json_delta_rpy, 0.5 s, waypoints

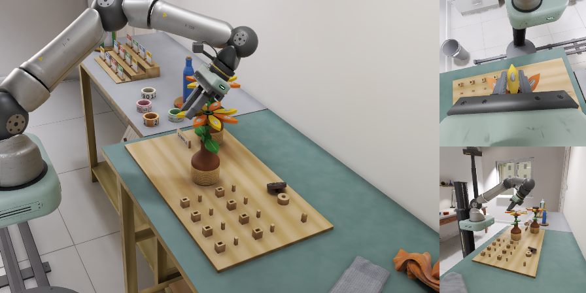R 462 -150 234, -64 7 -77, 13 99 -2, 24. Base. Camera -49 -1157 816, 44 73 -52, 87 -49 5

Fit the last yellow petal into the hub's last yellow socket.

{"arm": {"position": {"x": 0.0, "y": 0.0, "z": 3.0}, "grip": 0.36}}
